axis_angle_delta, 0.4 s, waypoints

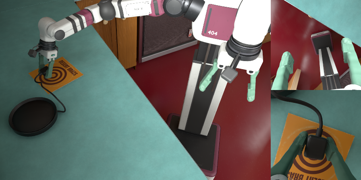R 337 -712 51, 32 -15 -93, -42 -91 0, 34. L 528 -1 350, 0 0 -100, 0 -100 0, 100. Camera 1009 -93 795, -66 -20 -72, -30 96 1

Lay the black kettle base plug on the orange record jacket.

right position: -0.4 3.6 0.2; rotation: 0.98 -0.18 0.02 5.2; gripper: 0.0
left position: 0.0 0.0 0.0
